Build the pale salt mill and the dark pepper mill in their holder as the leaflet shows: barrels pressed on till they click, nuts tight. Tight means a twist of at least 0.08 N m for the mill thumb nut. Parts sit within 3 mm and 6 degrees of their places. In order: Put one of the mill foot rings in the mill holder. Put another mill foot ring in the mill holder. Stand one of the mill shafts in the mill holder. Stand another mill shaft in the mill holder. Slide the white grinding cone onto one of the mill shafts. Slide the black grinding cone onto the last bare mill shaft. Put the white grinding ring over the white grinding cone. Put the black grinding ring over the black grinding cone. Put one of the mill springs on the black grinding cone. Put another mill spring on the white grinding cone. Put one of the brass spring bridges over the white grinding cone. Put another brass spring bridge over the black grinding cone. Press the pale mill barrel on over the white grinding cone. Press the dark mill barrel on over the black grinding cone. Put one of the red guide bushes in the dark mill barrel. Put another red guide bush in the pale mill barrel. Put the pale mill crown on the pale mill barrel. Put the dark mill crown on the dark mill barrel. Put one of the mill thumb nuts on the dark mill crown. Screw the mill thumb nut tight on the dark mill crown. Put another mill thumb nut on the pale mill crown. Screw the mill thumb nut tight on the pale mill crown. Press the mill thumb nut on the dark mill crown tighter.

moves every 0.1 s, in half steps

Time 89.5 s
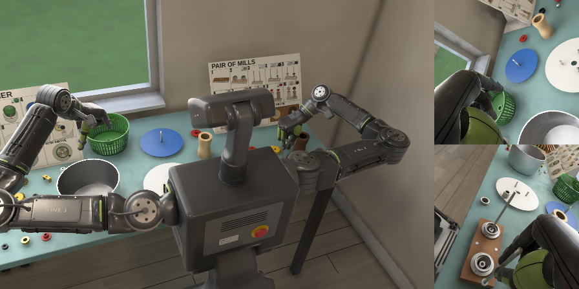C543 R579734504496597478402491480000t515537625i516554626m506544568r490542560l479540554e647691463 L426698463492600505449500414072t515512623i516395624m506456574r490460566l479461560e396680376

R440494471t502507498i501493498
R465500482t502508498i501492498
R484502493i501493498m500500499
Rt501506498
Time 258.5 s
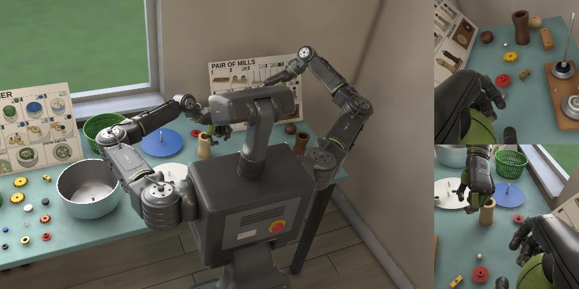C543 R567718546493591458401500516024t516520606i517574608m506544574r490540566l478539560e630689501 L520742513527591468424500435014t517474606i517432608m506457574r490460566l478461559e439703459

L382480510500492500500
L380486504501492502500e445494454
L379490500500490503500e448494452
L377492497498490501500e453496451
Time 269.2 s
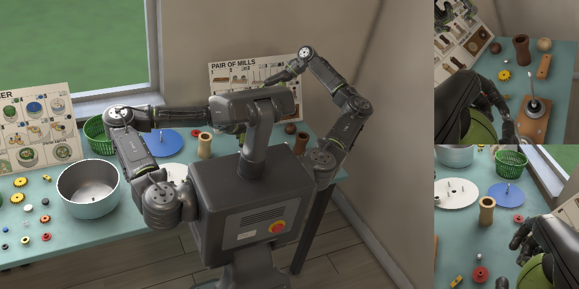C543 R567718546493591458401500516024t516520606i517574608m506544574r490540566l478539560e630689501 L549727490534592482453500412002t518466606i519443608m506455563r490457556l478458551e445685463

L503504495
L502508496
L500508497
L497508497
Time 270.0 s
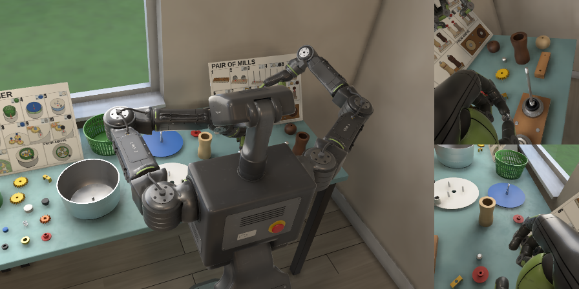C543 R567718546493591458401500516024t516520606i517574608m506544574r490540566l478539560e630689501 L549730489534592481453500412002t518466606i519443608m506455563r490457556l478458551e445687463

L496524498
L495544497
Re500500500 L493560498e497534500
L493574498e499540498
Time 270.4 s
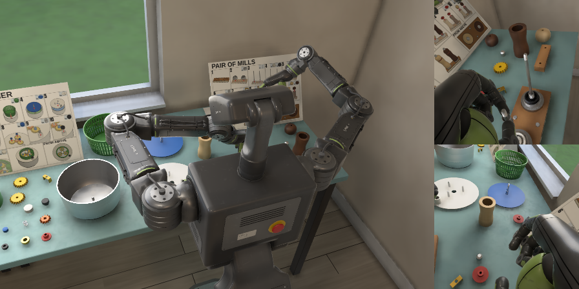C543 R567718546493591458401500516024t516520606i517574608m506544574r490540566l478539560e630689501 L549739489534592481453499412002t518466606i519443608m506455563r490457556l478458551e444692463

L493580498e500550497
L495576497
L496564495
L497550497
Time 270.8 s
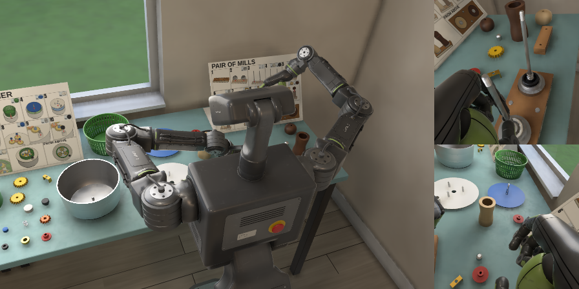C543 R567718546493591458401500516024t516520606i517574608m506544574r490540566l478539560e630690501 L548756489534592481453500412002t518466606i519443608m506455563r490457556l478458551e444703462

L497534497
L499518498
L499508498t500496499i501505497
Lt500499500i500502499
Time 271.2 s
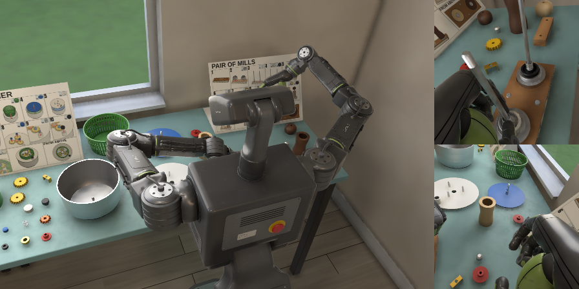C543 R567718546493591458401500516024t516520606i517574608m506544574r490540566l478539560e630690501 L548761490534592482453500412002t518466606i519443608m506455563r490457556l478458551e444707461

Lt500501500i500499500
Lt500503500i500497500
Lt500505500i500495500
Lt500506500i499492499m500501505r500502504l501502504
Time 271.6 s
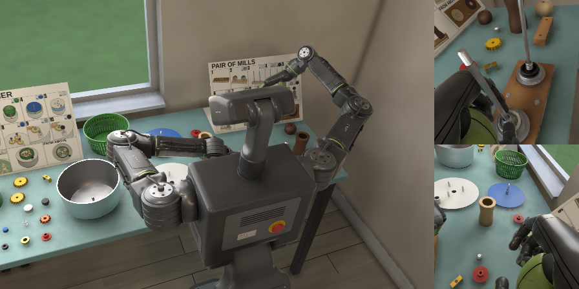C543 R567718546493591458401500516024t516520606i517574608m506544574r490540566l478539560e630690501 L548761490534592482453500412006t518469606i519441608m506455563r490457556l478458551e444707461

Lt500502500i499495500m500502507l500501503
Lm500502507r500502507l501502506
Lt500498500m500500506
Lm500500505l500501502
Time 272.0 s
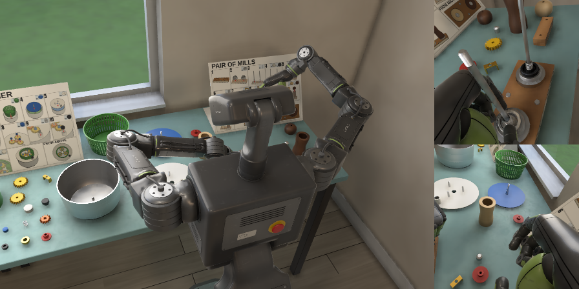C543 R567718546493591458401500516024t516520606i517574608m506544574r490540566l478539560e630690501 L548761490534592482453500412010t518471607i518435608m507457571r490459562l479460556e444707461

Lr500500502l500500502
Lr500500502
Ll501501502
Lr500500502l500500502
L494492499l500500501
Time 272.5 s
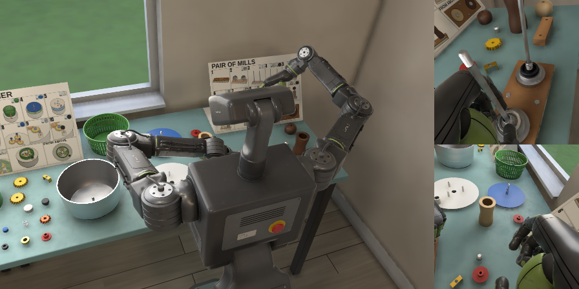C543 R567718546493591458401500516024t516520606i517574608m506544574r490540566l478539560e630690501 L548761490534592482453500412009t518470607i518435608m506457574r490459565l479461559e444707461

L488486502l500500501
L478478508500498500500
L462472513500494500500
L440466518500490500500
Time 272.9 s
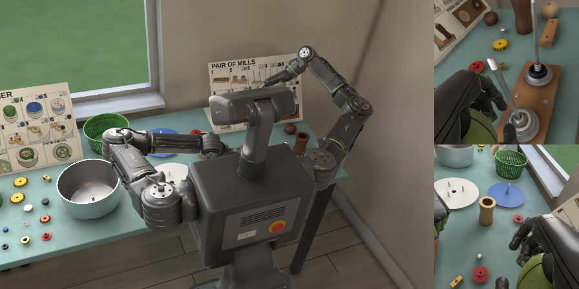C543 R567718546493591458401500516024t516520606i517574608m506544574r490540566l478539560e630690501 L544758491534592482454500411009t518470607i518435608m506457574r490459566l479461560e440704459

L420462521500484500500t499506500i499495500e447464466
L405462525500478500500t497511500i498488499e438462455
L393464527500474500500t498511500e435466445
L388464527500472500500
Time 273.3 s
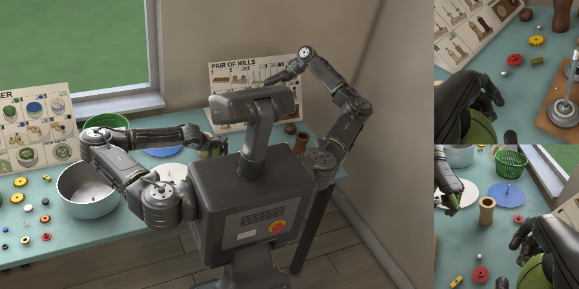C543 R567718546493591458401500516024t516520606i517574608m506544574r490540566l478539560e630689501 L523749497537592488469500405023t516479607i516426608m506457574r490459566l479461560e427696449

L386464525500472500500t500503500
L385468521500472500500
L384472519500472500500t500501500
L385476516498472501500
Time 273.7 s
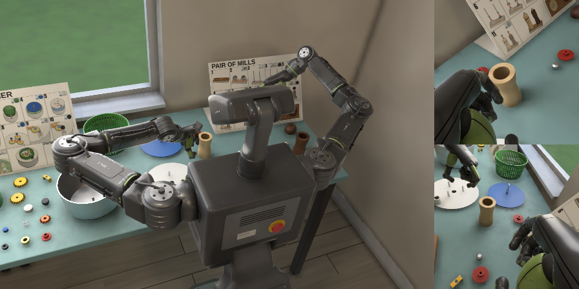C543 R567718546493591458401500516024t516520606i517574608m506544574r490540566l478539560e630689501 L501743502539592495488500401027t516482607i516423607m506457574r490459566l479461560e415692433

Re497500503 L382478513498470501500e465482431
L379484506500470500500e468488428
L379490500500472500500e474492426
L378492496501472502500
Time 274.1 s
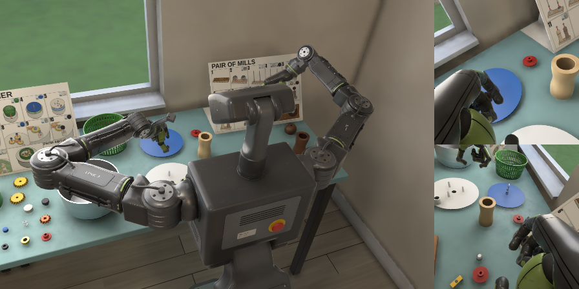C543 R567718546493591458401500516024t516520606i517574608m506544574r490540566l478539560e630689501 L472739504539592504512500401027t516483607i516423607m506457574r490459566l479461560e408690417

L378496493501472502500
L380496492500472500500
L380498492498470501500
L380498492498470501500
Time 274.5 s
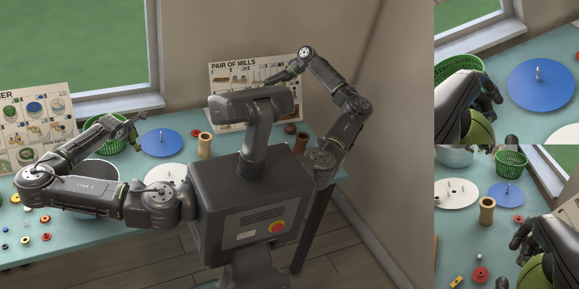C543 R567718546493591458401500516024t516520606i517574608m506544574r490540566l478539560e630689501 L445739503537592513534500406027t516483607i516423607m506457574r490459566l479461560e405691403

L380498489500472500500
Re497500500 L380500489501472502500e497496461
L380498492501472502500
L380498489500472500500
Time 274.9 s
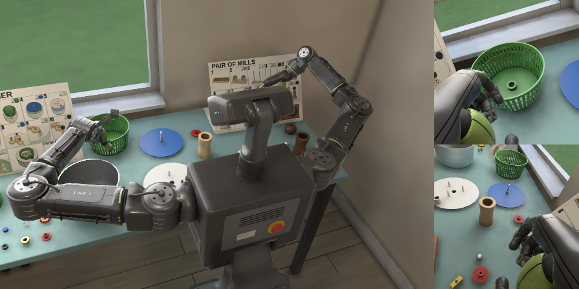C543 R567718546493591458401500516024t516520606i517574608m506544574r490540566l478539560e630689501 L422739501534592520551500414027t516483607i516423607m506457574r490459566l479461560e405690394

L381502486500470500500
L384512481500470503500
L390518476500472503500
L394528465500470500500
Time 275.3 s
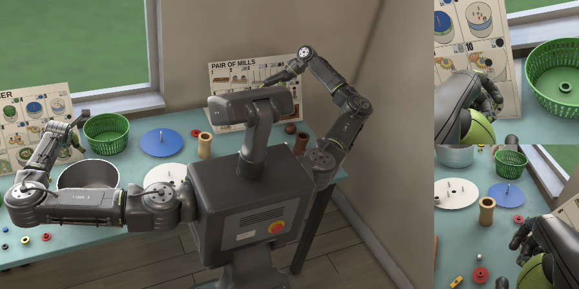C543 R567718546493591458401500516024t516520606i517574608m506544574r490540566l478539560e630689501 L393741497528592527570499428027t516483607i516423607m506457574r490459566l479461560e405692390

L402538456500470500500
L414550448501472502500e501506476
L426558444501472502500e501504479
L446556449500478503500
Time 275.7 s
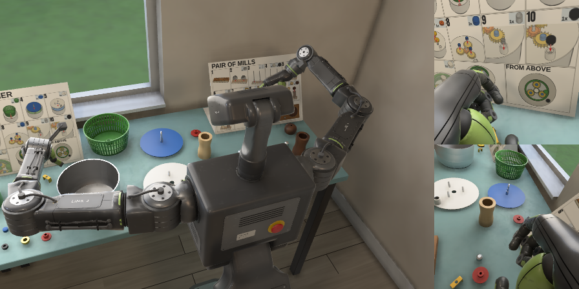C543 R567718546493591458401500516024t516520606i517574608m506544574r490540566l478539560e630689501 L374752487522592533584499445027t516483607i516423607m506457574r490459566l479461560e405693385

L462550456498482501500
L477534472500488500500
L489520486
L497508493
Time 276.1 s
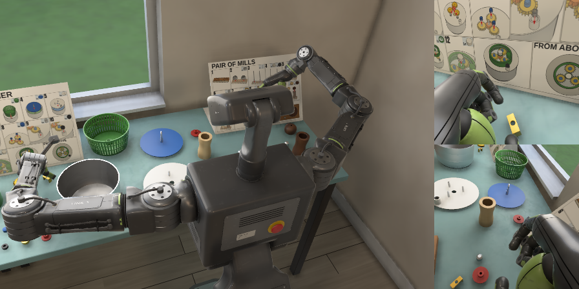C543 R567718546493591458401500516024t516520606i517574608m506544574r490540566l478539560e630689501 L368760481519592534588499453027t516483607i516423607m506457574r490459566l479461560e406695383

hold
L502496499500498500500
hold
hold
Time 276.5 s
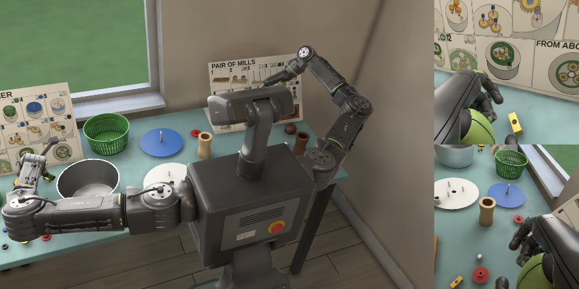C543 R567718546493591458401500516024t516520606i517574608m506544574r490540566l478539560e630689501 L367761480519592534589499454027t516483607i516423607m506457574r490459566l479461560e406695383

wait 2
L504498499
hold
L503496500
L502496499
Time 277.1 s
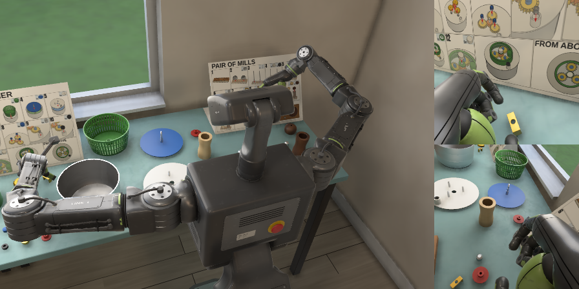C543 R567718546493591458401500516024t516520606i517574608m506544574r490540566l478539560e630689501 L368761481519592534589499454027t516483607i516423607m506457574r490459566l479461560e406695383

hold
hold
L499520506
L497540513t500497500i500503501
L499542511i500502500l500500499
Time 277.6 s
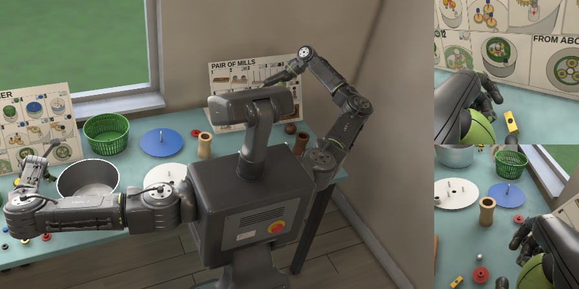C543 R567718546493591458401500516024t516520606i517574608m506544574r490540566l478539560e630689501 L367765482519592534589499454027t516482607i516424607m506457574r490459566l479461560e405696386

L500530503i500503500l501500500
L502514499500498503500
Li500501500
Lt500499499i500502499
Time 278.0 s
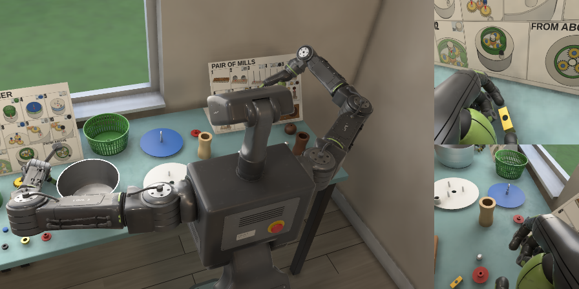C543 R567718546493591458401500516024t516520606i517574608m506544574r490540566l478539560e630689501 L367770483518592534589500455023t516480607i516427607m506457574r490459566l479461560e405697388

L502498499t501497500i501505500
hold
Lt501496501i500504501
Lt500497500i500505500
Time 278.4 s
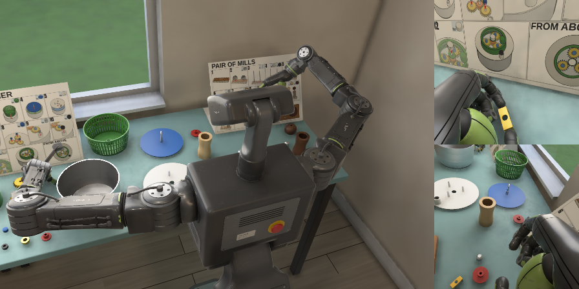C543 R567718546493591458401500516024t516520606i517574608m506544574r490540566l478539560e630689501 L367770483518592534589500455018t517477607i517431608m506457574r490459566l479461560e405697388

Lt500497500i500505500
Lt500500499i500501500
Li500501499
Lt501497498i501504498m500500497r500500497l500500498
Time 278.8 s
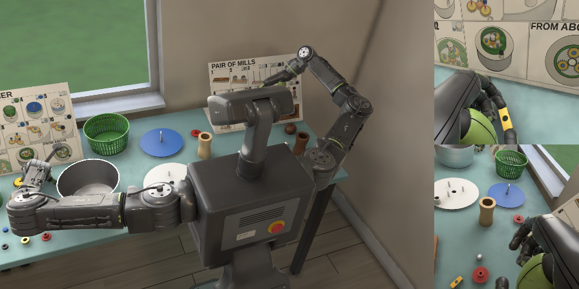C543 R567718546493591458401500516024t516520606i517574608m506544574r490540566l478539560e630689501 L367770483518592534589500455016t517476606i517433608m506457574r490459566l479461560e405697388

Lt500495498i501506497l500500497
Li501505498m500500497
Lt500494499i501507498m500500497r500500497l501500497
Lm500500497
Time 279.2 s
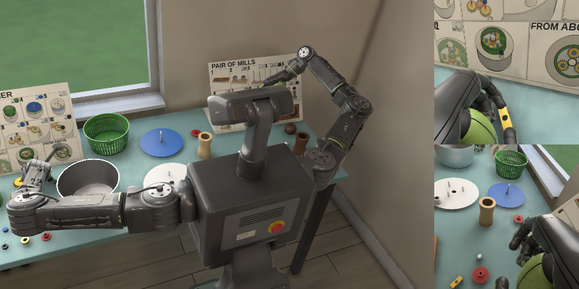C543 R567718546493591458401500516024t516520606i517574608m506544574r490540566l478539560e630689501 L367770483518592534589500455014t517475606i517434608m507457570r491459563l479461556e405697388

Lm500500497r499500497l501499498
L502496499m500500497r499500497l500500498
L502490499
L504482502502502499500m500500497r500499497l500500498
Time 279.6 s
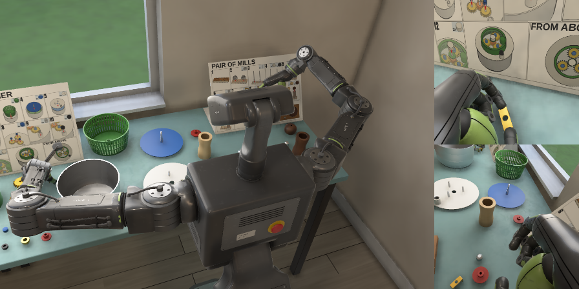C543 R567718546493591458401500516024t516520606i517574608m506544574r490540566l478539560e630689501 L367769483518592534589500455014t517474607i517434608m507457567r490460559l479461554e405697388

L510468510502508499500
L519452521500514500500
L534436532500522500500m500499498r500499498l500499499
L548424543500530500500
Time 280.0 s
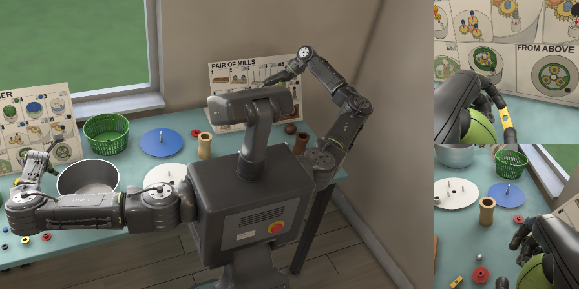C543 R567718546493591458401500516024t516520606i517574608m506544574r490540566l478539560e630689501 L371760487521592533584500446014t517474607i517434608m507456564r490459557l479460552e405695388

L560420549500536500500
L571424550500540500500e497482525
L586434546500542500500i501507497m500499499r500499499l500499499e497482525
L597446537500540500500e499488524
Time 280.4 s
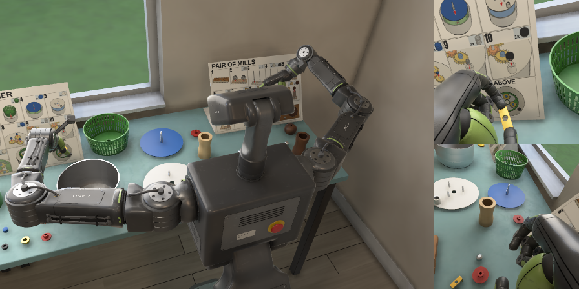C543 R567718546493591458401500516024t516520606i517574608m506544574r490540566l478539560e630689501 L384746497528592526568500426015t517474607i517434608m507456563r490458556l478459552e405692392

L605462528500540500500e501494520
L612474520502542499500e502496522
L617484514500540497500e500498523
L620490511499540498500e502498524
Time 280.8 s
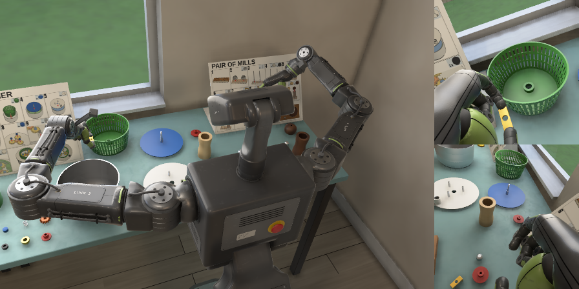C543 R567718546493591458401500516024t516520606i517574608m506544574r490540566l478539560e630689501 L411739503535592515539500408015t517474607i517434608m507455562r490457556l478458551e405691396

L620496508500540500500e502498532
L622498507502540499500
L622498507500540497500
L620498506499542498500
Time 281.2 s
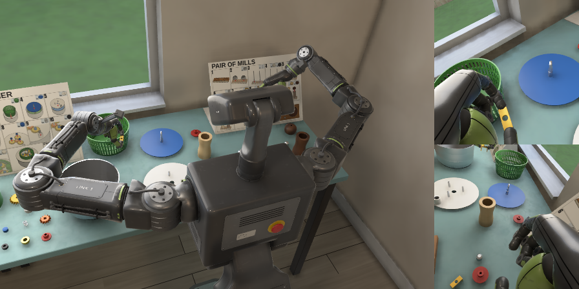C543 R567718546493591458401500516024t516520606i517574608m506544574r490540566l478539560e630689501 L437738505538592504509500400015t517474607i517434608m507455562r490457556l478458551e405691404

L620498506500542500500
L620498506502540499500e512498562
L622498504502540499500e518498567
L622494504500540500500e524502574
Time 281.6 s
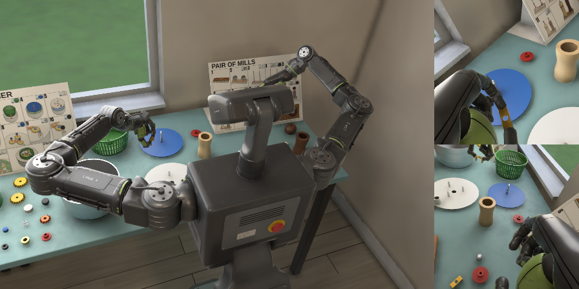C543 R567718546493591458401500516024t516520606i517574608m506544574r490540566l478539560e630688501 L464738506537592492478501402015t517474607i517434608m507455562r490457556l478458551e408691417

L621494500499540498500e529504577
L620492496500540500500e536500576
L619488491502540499500e540502575
L620486486502540499500e546502576
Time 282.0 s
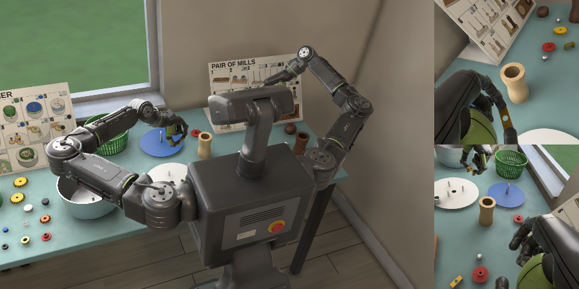C543 R567718546493591458401500516024t516520606i517574608m506544574r490540566l478539560e630689501 L490737506533592481449500414015t517474607i517434608m507455562r490457556l478458551e415691434

L619484481500540500500e550502575
L616480478500540500500e556500573
L617478473499540498500e563498572
Re497498503 L614476469500538497500e570494567
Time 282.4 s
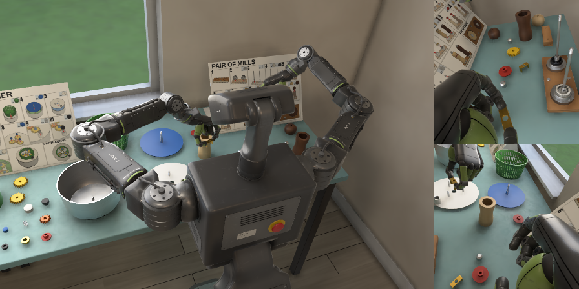C543 R567718546493591458401500516024t516520606i517574608m506544574r490540566l478539560e630688501 L516733501525592471426499433015t517474607i517434608m507455562r490457556l478458551e427691450

L611476469502538499500
L607478467500538500500
L591480470500532500500
L571488473502524499500
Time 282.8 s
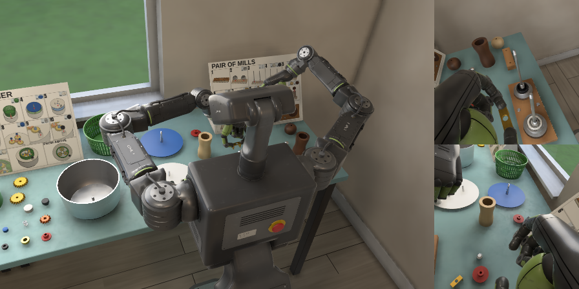C543 R568718546493591458401500516024t516520606i517574608m506544574r490540566l478539560e630688501 L538729495516592465410499456015t517474607i517434608m507455562r490457556l478458551e444690463

L545492479500514497500
L524496486499508498500
L509498492
hold
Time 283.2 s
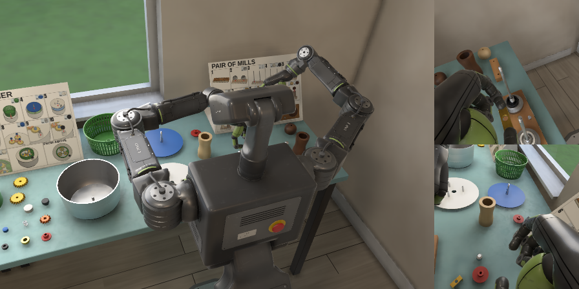C543 R567718546493591458401500516024t516520606i517574608m506544574r490540566l478539560e630688501 L545729492514592464407500463015t517474607i517434608m507455562r490457556l478458551e449691466

hold
L497498497
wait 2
L497498497
L495498497
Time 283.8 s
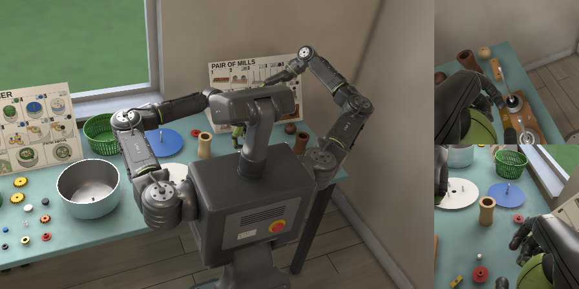C543 R567718546493591458401500516024t516520606i517574608m506544574r490540566l478539560e630688501 L545729492514592464407500463015t517474607i517434608m507455562r490457556l478458551e449691466

hold
L497498497
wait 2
L501500494
L502500490
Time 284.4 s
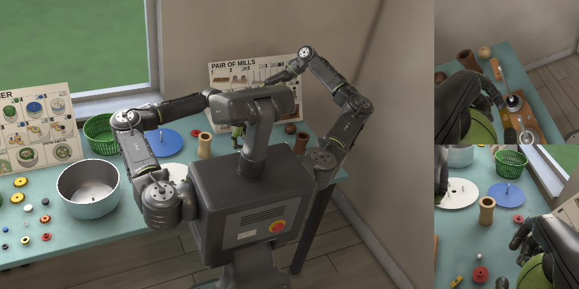C543 R567718546493591458401500516024t516520606i517574608m506544574r490540566l478539560e630688501 L545729492514592464407500463015t517474607i517434608m507455562r490457556l478458551e449691465

L504502489501502502500
L502502490e504496502
L503502487502502499500e504496502
L503502487502502499500
